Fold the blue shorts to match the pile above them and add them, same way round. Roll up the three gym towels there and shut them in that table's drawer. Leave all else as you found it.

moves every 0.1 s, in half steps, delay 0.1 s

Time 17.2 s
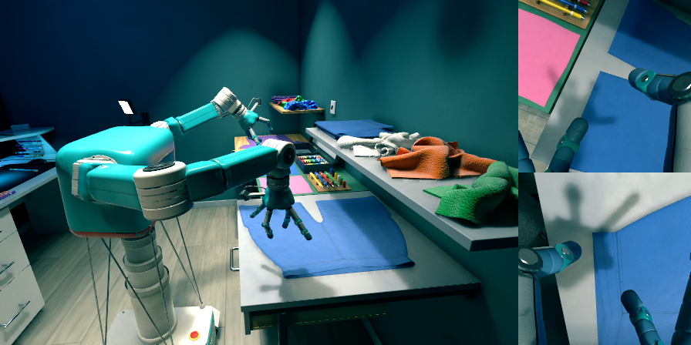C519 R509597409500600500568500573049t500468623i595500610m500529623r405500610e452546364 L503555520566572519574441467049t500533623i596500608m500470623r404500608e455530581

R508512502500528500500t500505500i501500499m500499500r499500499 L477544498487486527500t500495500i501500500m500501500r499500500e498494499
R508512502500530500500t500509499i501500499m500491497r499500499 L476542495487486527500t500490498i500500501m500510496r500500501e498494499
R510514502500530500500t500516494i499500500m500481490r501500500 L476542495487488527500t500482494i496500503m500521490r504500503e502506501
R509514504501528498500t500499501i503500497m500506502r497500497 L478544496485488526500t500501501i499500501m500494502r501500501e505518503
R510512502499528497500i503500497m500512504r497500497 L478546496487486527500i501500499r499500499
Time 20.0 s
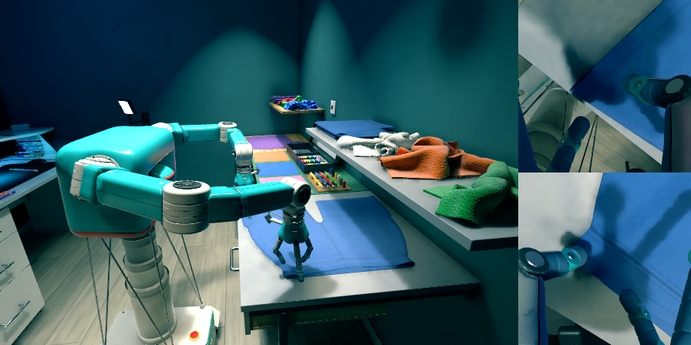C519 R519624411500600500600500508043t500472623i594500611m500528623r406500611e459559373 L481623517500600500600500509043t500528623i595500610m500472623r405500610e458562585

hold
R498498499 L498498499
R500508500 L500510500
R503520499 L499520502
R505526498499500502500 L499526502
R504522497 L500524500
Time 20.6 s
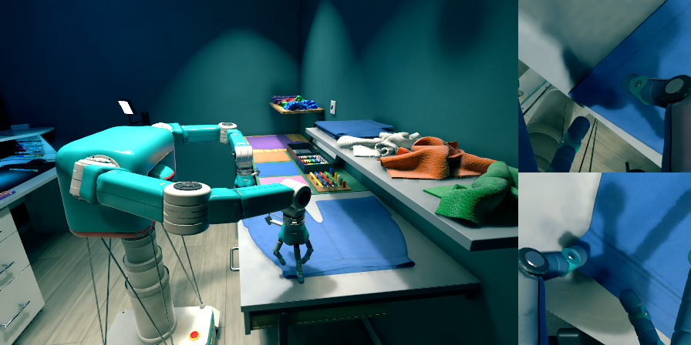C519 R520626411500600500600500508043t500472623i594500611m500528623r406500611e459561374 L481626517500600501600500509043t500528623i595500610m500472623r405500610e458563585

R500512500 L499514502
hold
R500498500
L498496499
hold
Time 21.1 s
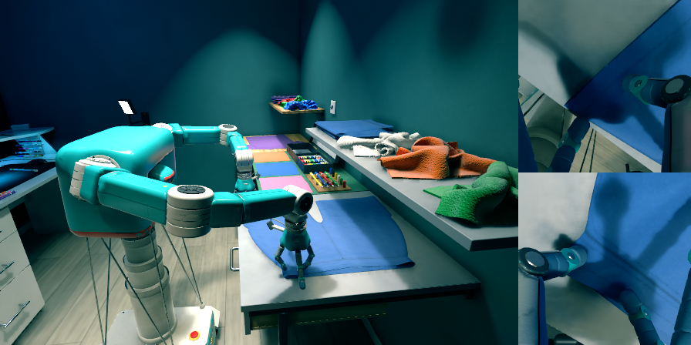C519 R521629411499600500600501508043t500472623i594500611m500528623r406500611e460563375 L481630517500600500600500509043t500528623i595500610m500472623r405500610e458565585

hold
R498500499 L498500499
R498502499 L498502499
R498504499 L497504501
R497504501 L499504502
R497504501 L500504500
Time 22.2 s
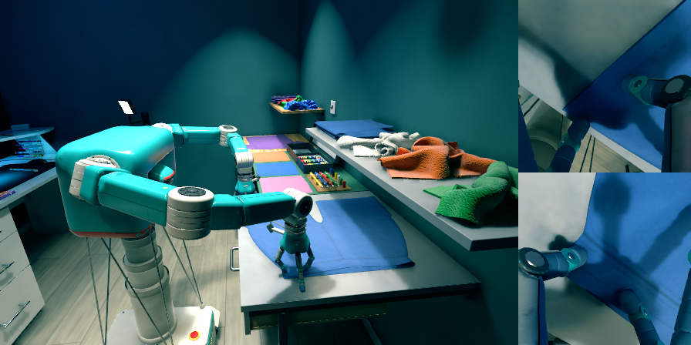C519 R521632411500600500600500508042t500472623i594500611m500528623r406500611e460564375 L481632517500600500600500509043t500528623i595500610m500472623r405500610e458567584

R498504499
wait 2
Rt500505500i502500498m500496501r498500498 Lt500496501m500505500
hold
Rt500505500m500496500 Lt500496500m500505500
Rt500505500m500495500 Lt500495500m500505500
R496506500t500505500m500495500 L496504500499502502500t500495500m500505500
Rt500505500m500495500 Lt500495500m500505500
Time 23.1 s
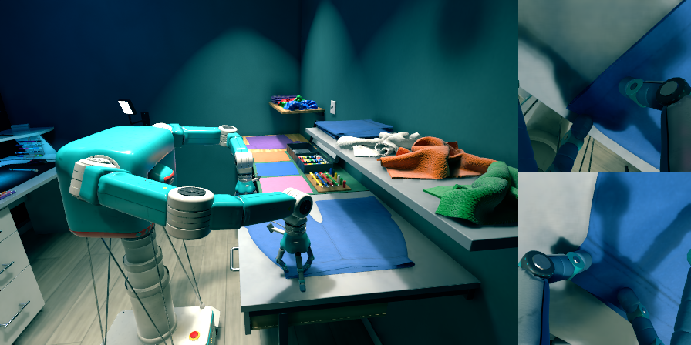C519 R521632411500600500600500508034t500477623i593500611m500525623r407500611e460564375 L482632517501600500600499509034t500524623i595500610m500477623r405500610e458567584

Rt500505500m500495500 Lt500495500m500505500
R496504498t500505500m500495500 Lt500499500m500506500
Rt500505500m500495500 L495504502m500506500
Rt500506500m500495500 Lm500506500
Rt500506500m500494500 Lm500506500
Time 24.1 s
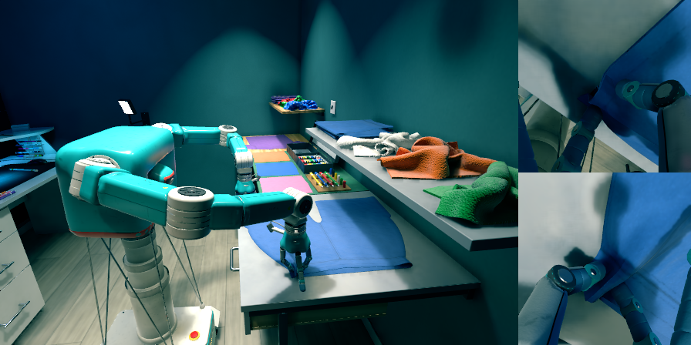C519 R521631411500600500600500508011t500493624i593500611m500517624r407500611e460564375 L481632517500600500600500508018t500521624i595500610m500490624r405500610e458567585

Rt500505500 Lm500505500
Lm500506502
Rt500511492i502500499m500483492r498500499 Lm500506502
Rt500520483i499500501m500469480r501500501 Lt500493498i501500499m500511497r499500499
Rt500525476i496500503m500461469r504500503 L499504502t500481491i499500501m500522481r501500501
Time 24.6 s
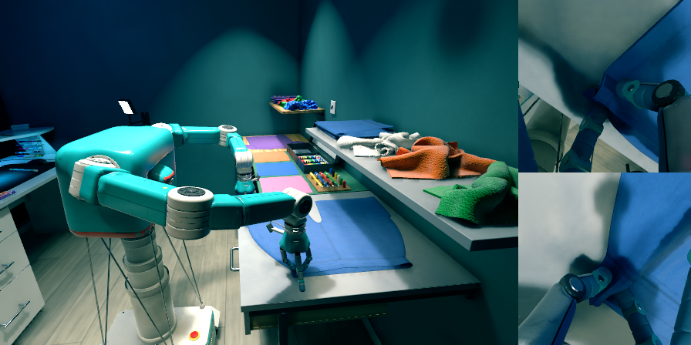C519 R521632411500600500600500508005t500500623i594500611m500518623r406500611e460564375 L481631516500600500600500508010t500522624i595500610m500498625r405500610e458567585

Rt500524478i495500504m500463471r505500504 Lt500471483i497500503m500533465r504500503
Ri495500504r505500504 Lt500471480i494500505m500532463r506500505
R498504499i495500504r505500504 L496502503i493500505m500533465r506500504
Ri495500504r505500504 L496504503t500474482i494500504r505500504
Li495500503r506500504
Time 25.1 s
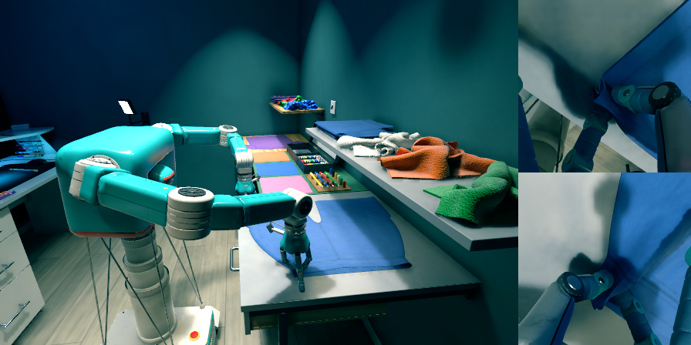C519 R521632411500600500600500508002t500501621i588500615m500516622r412500615e460564375 L481632517500600500600500508000t500517622i590500614m500504621r410500614e458567585

Li494500504r506500504
Li494500503r504500502
R499506497 Li494500503r503500502
Lr503500502
L497506501i495500502r503500502
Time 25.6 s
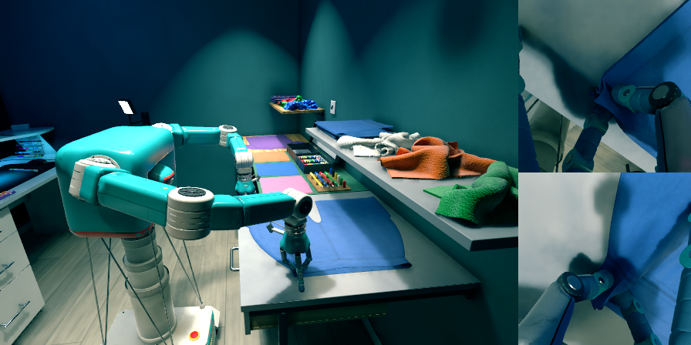C519 R521632411500600500600500508002t500501621i585500617m500516622r415500618e460564375 L481632517500600500600500508000t500517622i580500620m500504621r417500619e458567585

Lr501500501
hold
L496504503r499500499
Lr497500498
hold
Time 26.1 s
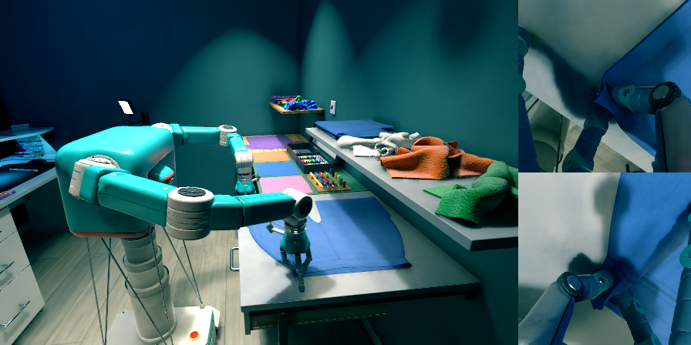C519 R521632411500600500600500508002t500501621i585500617m500516622r415500618e460564375 L481632517501600500600499508000t500517622i576500621m500504621r419500620e458567585

R498504499
hold
hold
hold
hold
L497506501
R498506499
L496504503
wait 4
R486490498 L492488503
R473478496 L486472502501498503500
R467476496502500501500 L480460500
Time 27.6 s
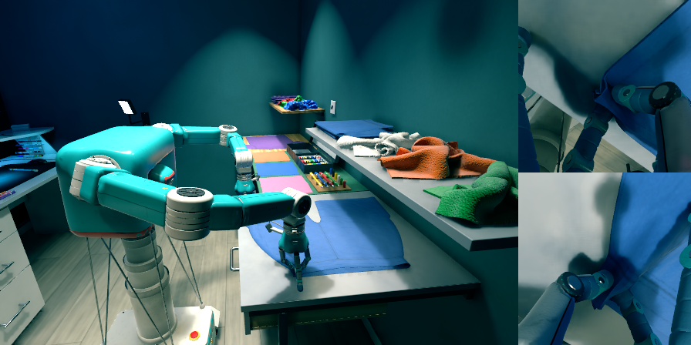C519 R519631411500600500600500508002t500501621i585500618m500516622r415500618e459564374 L481630517500600500600500508000t500517622i576500621m500504621r417500619e458566585

R466482497 L478456499
R466490497 L480458500
R466494497 L478458499
R466496497 L477456498
R466494497 L478456499
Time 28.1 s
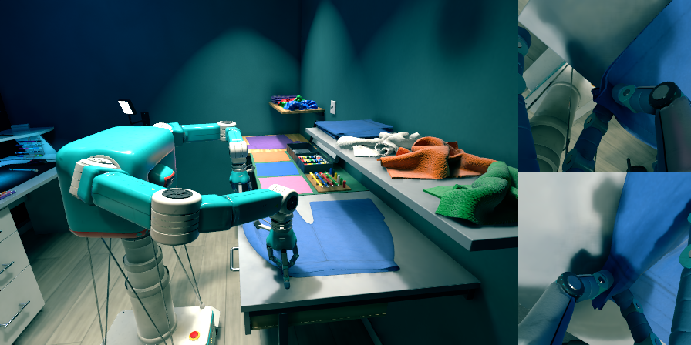C519 R510628411500600500600500508002t500501621i585500618m500516622r415500618e455561367 L475619516500600500600500509000t500517622i576500621m500504621r417500619e457561587

R466488497 L478458499
R465482495 L477458498
R462482496 L477458498
R464482496 L477458498
R464482496 L477458498
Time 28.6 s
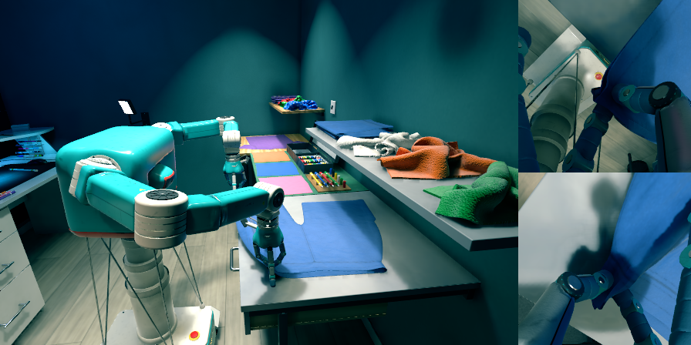C519 R501625410500600500600500508002t500501621i585500618m500516622r415500618e450559361 L469608516500600500600500509000t500517622i576500621m500504621r417500619e457555588

R464480496 L477458498
R464476496e483476483 L476458500
R464472496e482474483 L476458500
R464470496e482484483 L477458498
R464470496e480484482 L477460498
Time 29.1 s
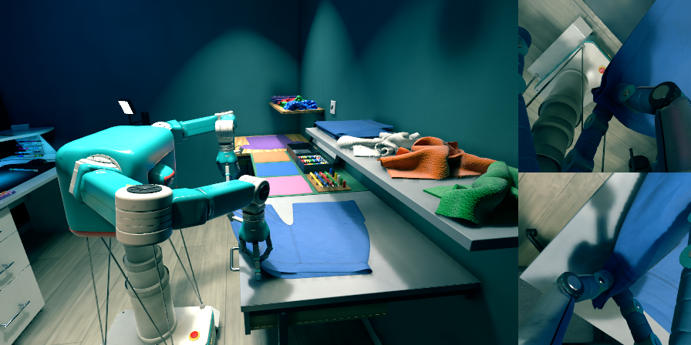C519 R491619409500600500600500508002t500501621i585500618m500516622r415500618e445554355 L463598516500600500600500508000t500517622i576500621m500504621r417500619e456548588

R467466496 L477458498
R466464497 L477458498
R464468496 L477460498
R467468496 L478458499
R466466497 L476458500
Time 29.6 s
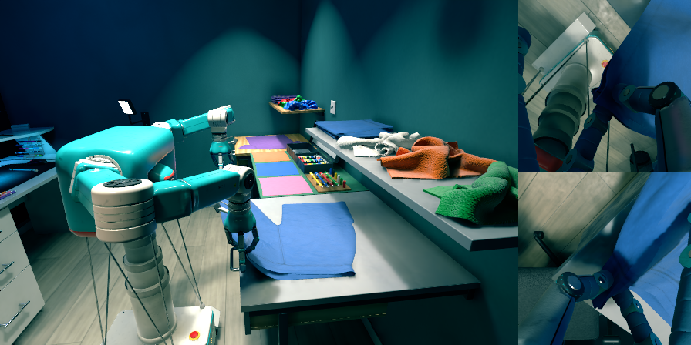C519 R482611408500600501600500508002t500501621i585500618m500516622r415500618e440549351 L457587515500600500600500508000t500517622i576500621m500504621r417500619e456542587

R468466498 L476460500
R469464496 L477460498
R469464496 L477460498
R469464496 L477458498
R469464496 L478460499
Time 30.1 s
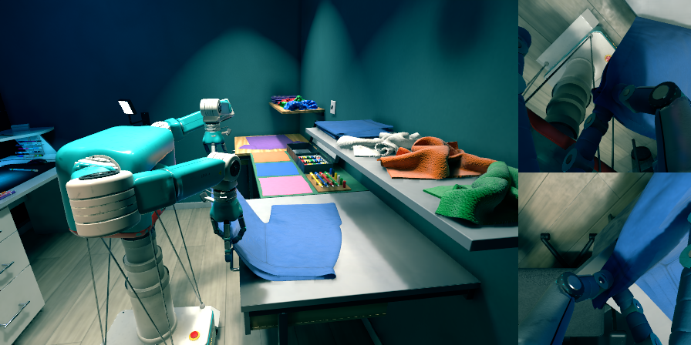C519 R473602407500600501600500508002t500501621i585500618m500516622r415500618e434544348 L451577514500600500600500508000t500517622i576500621m500504621r417500619e454535586

R469466496 L478460499
R470468497 L478462499
R481478498 L485476500
L494490499
hold
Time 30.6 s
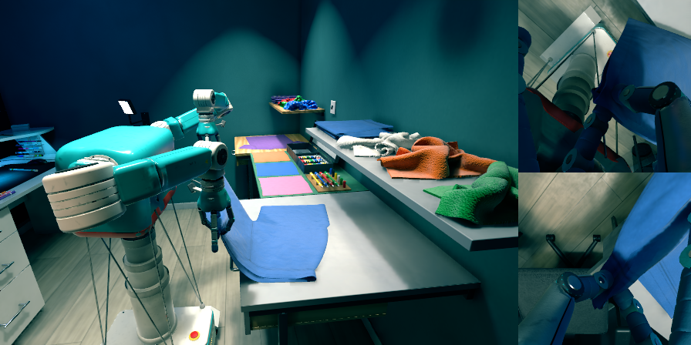C519 R467595407500600501600500508002t500501621i585500618m500516622r415500618e429540345 L447569514500600500600500508000t500517622i576500621m500504621r417500619e453529585

R498498499
hold
B501500500
B510500500
B524500500
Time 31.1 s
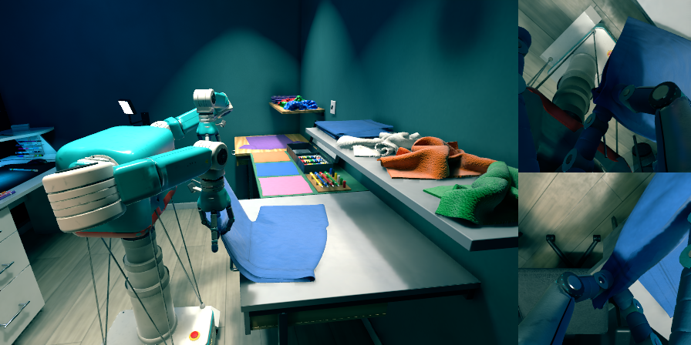C519 R467595407500600501600500508002t500501621i585500618m500516622r415500618e429540345 L447569514500600500600500508000t500517622i576500621m500504621r417500619e453529585

B537500500
B544500500
B544500500
L497496501 B535500500
B522500500
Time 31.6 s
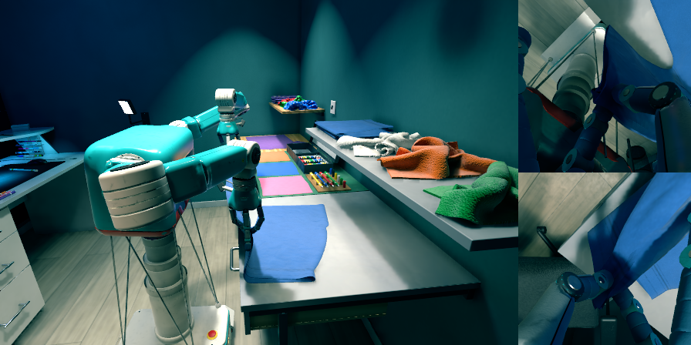C519 R489596407499600501600501508002t500501621i585500618m500516622r415500618e448540346 L469569514499600500600501508000t500517622i576500621m500504621r417500619e473529585

hold
hold
hold
hold
hold
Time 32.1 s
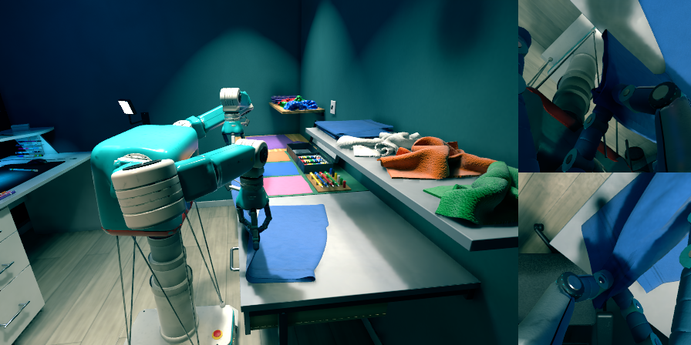C519 R492595407499600501600501508002t500501621i585500618m500516622r415500618e454540346 L472569515500600500600500508000t500517622i576500621m500504621r417500619e478529586

hold
hold
hold
hold
hold
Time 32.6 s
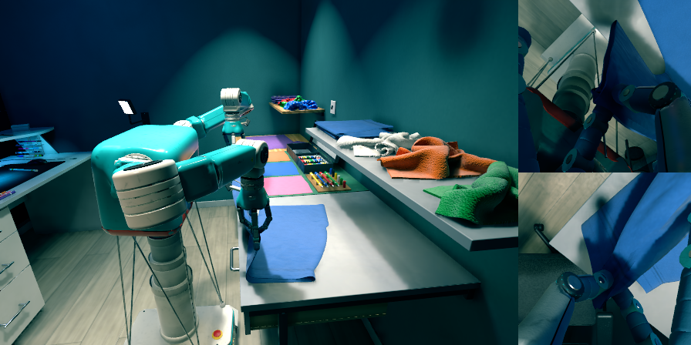C519 R492595407499600501600501508002t500501621i585500618m500516622r415500618e454540346 L472569515499600500600500508000t500517622i576500621m500504621r417500619e478529586

R500502500500502500500 L515502500500502500500
R500506500500506500500 L533508500500506500500
R500508500500508500500 L540510499500506500500
R499508502500506500500 L540508499501506498500
R499508502498506499500 L539508501501508498500
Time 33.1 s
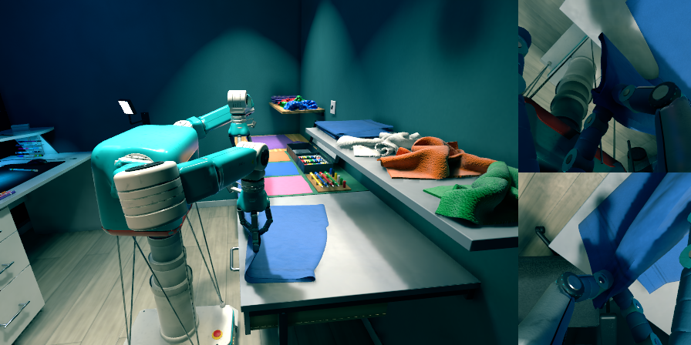C519 R492597407499600501600501504002t500501621i585500618m500516622r415500618e454541346 L479571514499600500600501505000t500517622i576500621m500504621r417500619e479532585

R499508502498506499500 L539510501498508499500
R500508500500506500500 L540510499498506499500
R502508501500506500500 L538510498501506498500
R506510501501506498500 L537512497
R511512501 L534516498500502496500
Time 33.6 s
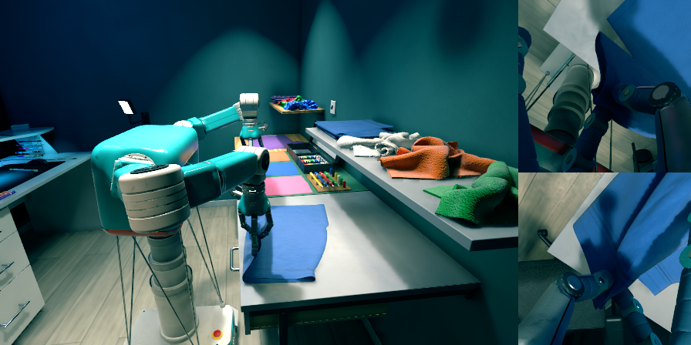C519 R493600408500600500600500499002t500501621i585500618m500516622r415500618e455542346 L490574514500600500600500498000t500517622i576500621m500504621r417500619e481536585

R516514499 L531520499499502493500
R516516499 L531522499
R516516499 L531522499500500496500
R518516500 L530522501501500494500
R517516501 L530524501501500494500
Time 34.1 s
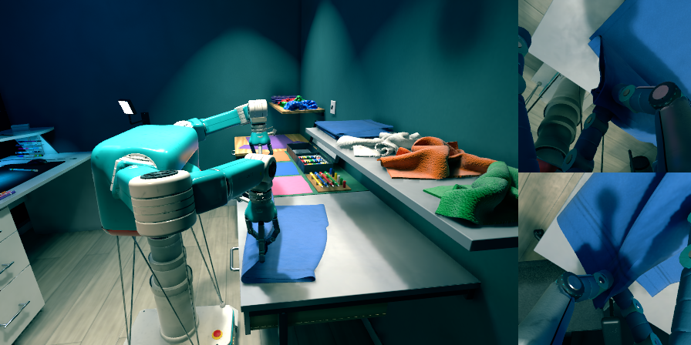C519 R498605407500600500600500498002t500501621i585500618m500516622r415500618e458545347 L500581514504600500600496497000t500517622i576500621m500504621r417500619e482540584

R517516501 L531522499501500494500
R518518500 L533522500499498493500
R518516500 L531522499499500493500
R516516499 L531524499
R516516499 L531524499500500496500
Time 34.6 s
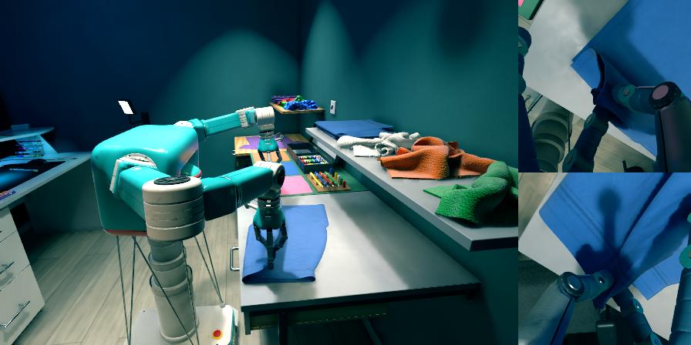C519 R503611408500600500600500498002t500501621i585500618m500516622r415500618e461548349 L509588514509600500600491498000t500517622i576500621m500504621r417500619e484544583

R516516499 L529524500501500494500
R515514500 L527526499501500494500
R515514500 L529526500501500494500
R516514499 L529526500501500494500
R516514499 L529526500499500493500
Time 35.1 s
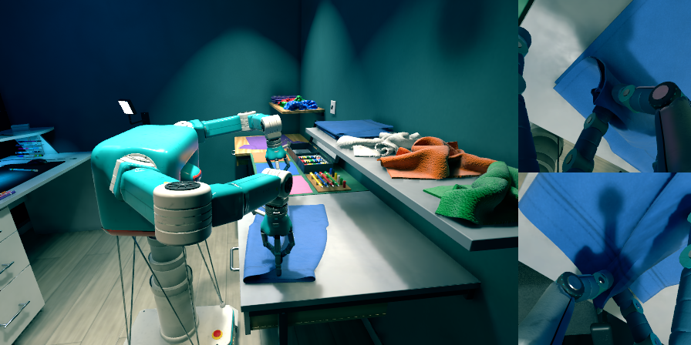C519 R508616408500600500600500498002t500501621i585500618m500516622r415500618e464551351 L518596513514599501599486497000t500517622i576500621m500504621r417500619e485549581

R515514500 L529526500
R515516500 L529526500500500496500
R516516499 L529526498501500494500
R516514499 L529524498501500494500
R513512500 L526522501501500494500
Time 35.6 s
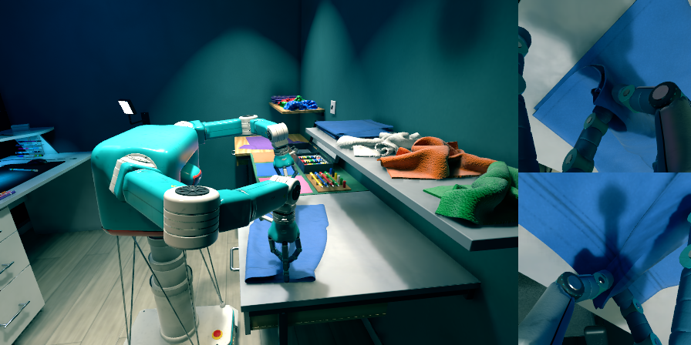C519 R513621407500600500600500498002t500501621i585500618m500516622r415500618e467554352 L527604513519598500598481497000t500517622i576500621m500504621r417500619e486553579

R509508500 L515514500
hold
R498496499
hold
hold
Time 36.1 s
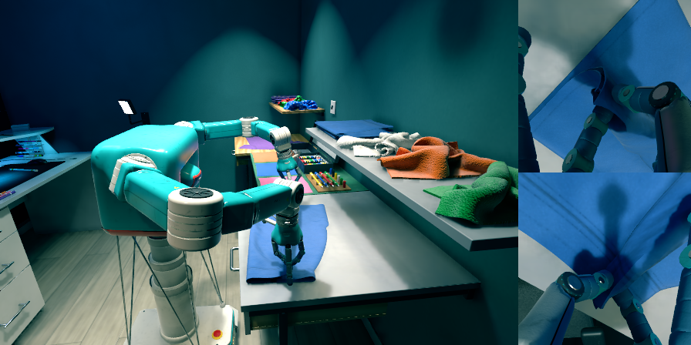C519 R515622407500600500600500498002t500501621i585500618m500516622r415500618e468556353 L530607513521598501598479497000t500517622i576500621m500504621r417500619e487555578

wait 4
L500498500
R502500501 L506506501
R504502500 L515516500499500497500
R505504498 L520520500
R505504498 L520518500499500497500
R505504498 L520518500
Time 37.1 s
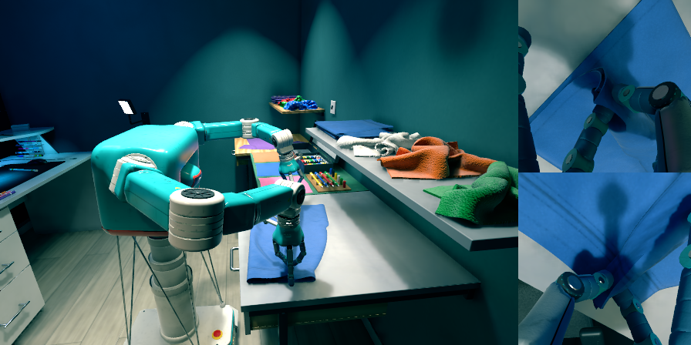C519 R516623407500600500600500498002t500501621i585500618m500516622r415500618e468556354 L533610513522598500598478498000t500517622i576500621m500504621r417500619e487557577

R505504498 L520518500500500496500
R505504498 L519518502
R504504500 L519518502
R507504499 L520520500499500497500
R507504499 L522520501500500496500
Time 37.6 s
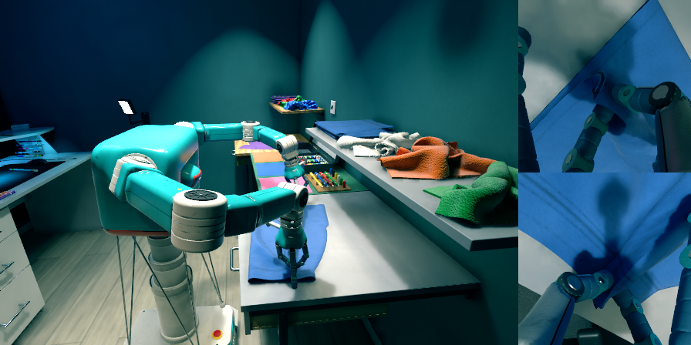C519 R518625407500600500600500498002t500501621i585500618m500516622r415500618e469557355 L539616514524597500597476498000t500517622i576500621m500504621r417500619e487560575

R504502500 L522518501
R504502500 L520516500
R505502498 L520518500
R505502498 L520518500
R503504499 L520518500
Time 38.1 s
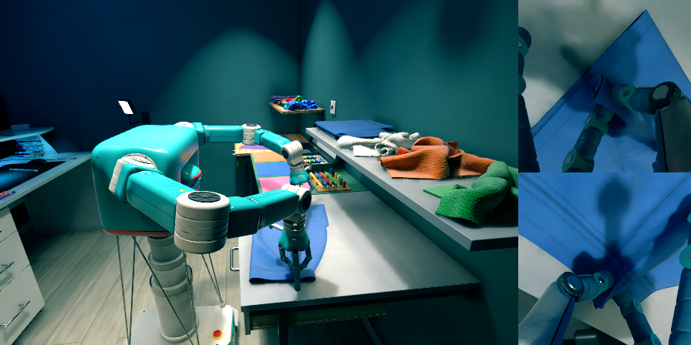C519 R520627407500600500600500498002t500501621i585500618m500516622r415500618e470559356 L545622514525597500597475498000t500517622i576500621m500504621r417500619e488564572

R503504499 L522518501
R505502498 L522518501
R505502498 L519516502
L510508502
L502500501
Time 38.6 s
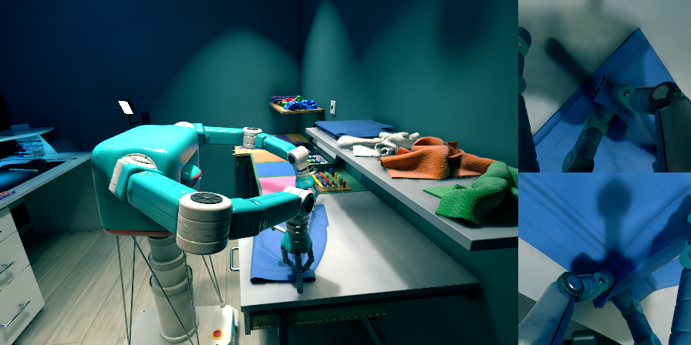C519 R521628406500600500600500498002t500501621i585500618m500516622r415500618e471560356 L551627514525597500597475498000t500517622i576500621m500504621r417500619e489567567

hold
hold
R503498499t500520482i501500499m500466475r499500499 L504498500t500476484i502500499m500529470r497500498
R507498499t500504494i505500496m500480489r495500496 L508496502t500487493i510500495m500509489r496500497
R509498500t500484501i506500495m500499499r494500495e509494509 L509496500t500501499i513500493m500483500r492500494
R509496500t500478502i508500494m500508502r492500494e509494509 L509496500t500507501i517500489m500473502r487500490
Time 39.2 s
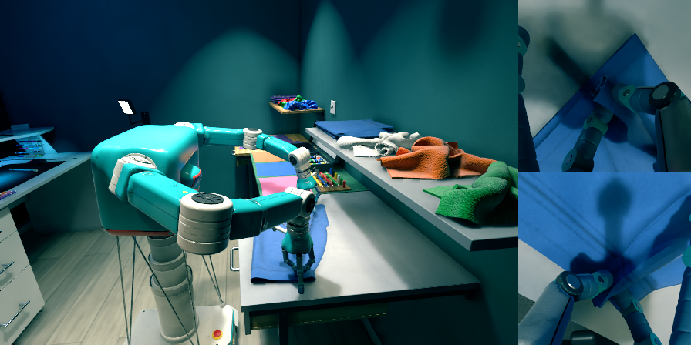C519 R522629406500600500600500498003t500499621i586500617m500515621r414500617e471560357 L552628514525597500597475498000t500517622i578500620m500503621r416500618e489567566

R507496499t500478502i508500493m500512503r492500493 L509496500t500509502i513500491m500472502
R507496499t500487501i506500495m500509502r494500495 L507494499m500482502
R509496500t500496500 L505496498t500502501m500493501r497500497
R508496502t500501500m500501500 L507496499m500499501r499500499
R508498502 L509496500
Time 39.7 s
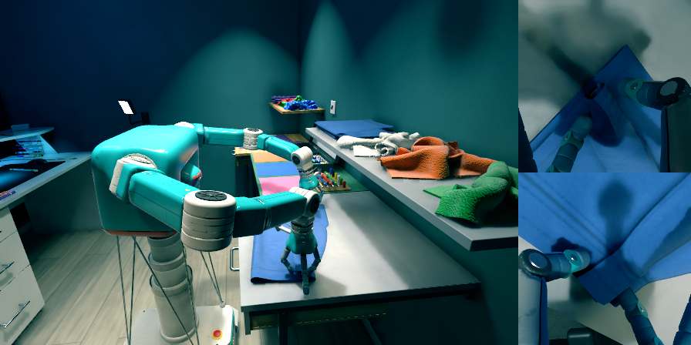C519 R525629406500600500600500498035t500475623i595500609m500524623r405500609e473559358 L555628514525597500597475498035t500524623i596500609m500476623r404500609e490567564

R509498500m500499500 L509496500m500501500r499500499
R507496499 L507496499
R506496501 L507496499
hold
hold
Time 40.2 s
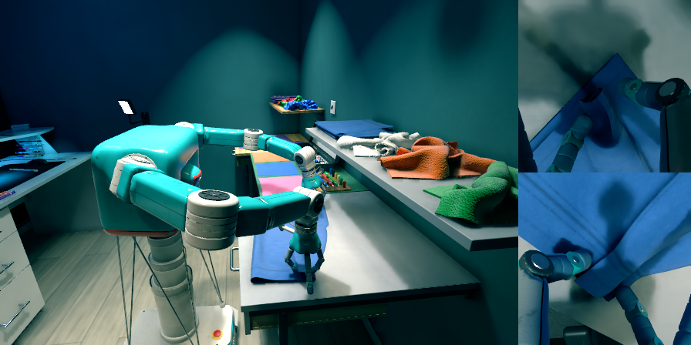C519 R527629406500600500600500498033t500476623i596500609m500523623r404500609e474560360 L558627513525597500597475498034t500524623i596500609m500476623r404500608e490567562

hold
R509498500 L506496501500500496500
R519498498 L515496500501500494500
R522496499 L518496500501500494500
R522496499 L518496500501500494500
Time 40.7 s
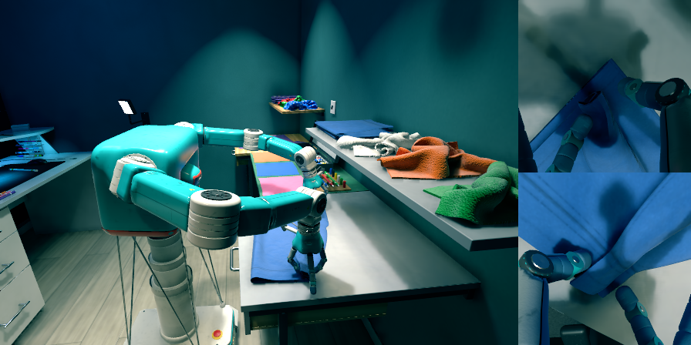C519 R530629406500600500600500498033t500476623i596500609m500523623r404500609e475560361 L560627514528596500596472498034t500524623i596500609m500476623r404500608e490567561

R522498501 L518496500501500494500
R522498501 L518496500502500492500
R522498499 L518496500500500491500m500501500
R521496499498500499500 L518496500499500493500
R521496499 L518496500501500494500
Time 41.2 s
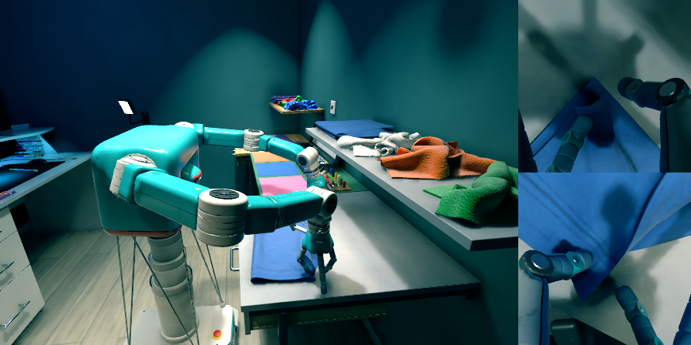C519 R536629406500600500600500498033t500476623i596500609m500523623r404500609e478561365 L565627513534594501594466498034t500524623i596500609m500476623r404500608e490568558

R522498499 L518496500501500494500
R522498501500500500500 L518496500501500494500
R520496500 L517496501501500494500
R512496499 L509496500
R503498499
